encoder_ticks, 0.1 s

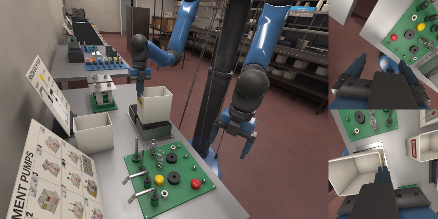R joints -3 18 98 7 -111 -53, 548 -165 236, 8 12 -99, 85 -52 1, 3. L joints 7 29 78 0 -108 -7, 601 280 221, 0 0 -100, 0 -100 0, 94. Torso joints 845. Base. Camera 1070 318 589, -72 -46 -52, -59 81 9
2014,2256,3167,2131,783,1447,3,2128,2383,2938,2048,823,1968,94,845,0,0,2048

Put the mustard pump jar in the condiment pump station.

2001,2257,3136,2134,805,1425,0,2127,2383,2939,2048,822,1969,94,845,0,0,2048
